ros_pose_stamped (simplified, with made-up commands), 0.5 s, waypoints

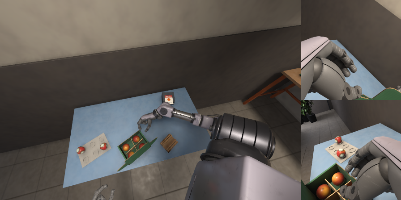R 352 -227 220, -14 73 -67, 98 18 0, 26, tips 15 26 125, 22 68 125, 5 67 125, -11 40 66, -27 38 60. L 321 128 300, 9 -95 -31, -100 -9 0, 26, tips 15 -26 124, 22 -68 125, 5 -67 126, -11 -40 66, -27 -38 60. Base. Head -60 58. Camera 195 -59 980, 27 -45 -85, -86 -51 0
right_pose: {position: {x: 0.3524, y: -0.2267, z: 0.2198}, orientation: {x: -0.585, y: -0.702, z: -0.258, w: 0.313}}
right_gripper: {position: 0.0259}
right_thumb: {thumb_x: 0.0153, thumb_y: 0.0264, thumb_z: 0.1245}
right_index: {index_x: 0.0223, index_y: 0.0675, index_z: 0.1249}
right_middle: {middle_x: 0.0050, middle_y: 0.0671, middle_z: 0.1252}
right_ring: {ring_x: -0.0113, ring_y: 0.0403, ring_z: 0.0663}
right_little: {little_x: -0.0271, little_y: 0.0378, little_z: 0.0597}
left_pose: {position: {x: 0.3211, y: 0.1284, z: 0.2999}, orientation: {x: 0.599, y: -0.545, z: 0.433, w: 0.396}}
left_gripper: {position: 0.0262}
left_thumb: {thumb_x: 0.0152, thumb_y: -0.0263, thumb_z: 0.1239}
left_index: {index_x: 0.0223, index_y: -0.0676, index_z: 0.1254}
left_middle: {middle_x: 0.0050, middle_y: -0.0674, middle_z: 0.1255}
left_ring: {ring_x: -0.0113, ring_y: -0.0400, ring_z: 0.0657}
left_little: {little_x: -0.0270, little_y: -0.0376, little_z: 0.0597}
base: {forward: 0.0000, left: 0.0000, turn_left: 0.000}
head: {pan: -1.039, tilt: 1.018}

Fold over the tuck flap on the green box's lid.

right_pose: {position: {x: 0.3526, y: -0.2264, z: 0.2197}, orientation: {x: -0.585, y: -0.702, z: -0.258, w: 0.313}}
right_gripper: {position: 0.0261}
right_thumb: {thumb_x: 0.0152, thumb_y: 0.0261, thumb_z: 0.1250}
right_index: {index_x: 0.0222, index_y: 0.0677, index_z: 0.1250}
right_middle: {middle_x: 0.0050, middle_y: 0.0678, middle_z: 0.1249}
right_ring: {ring_x: -0.0114, ring_y: 0.0405, ring_z: 0.0666}
right_little: {little_x: -0.0271, little_y: 0.0378, little_z: 0.0598}
left_pose: {position: {x: 0.3213, y: 0.1286, z: 0.3001}, orientation: {x: 0.599, y: -0.545, z: 0.433, w: 0.396}}
left_gripper: {position: 0.0261}
left_thumb: {thumb_x: 0.0154, thumb_y: -0.0261, thumb_z: 0.1237}
left_index: {index_x: 0.0225, index_y: -0.0675, index_z: 0.1255}
left_middle: {middle_x: 0.0050, middle_y: -0.0674, middle_z: 0.1249}
left_ring: {ring_x: -0.0113, ring_y: -0.0400, ring_z: 0.0656}
left_little: {little_x: -0.0270, little_y: -0.0376, little_z: 0.0599}
base: {forward: -0.0070, left: 0.0345, turn_left: -0.262}
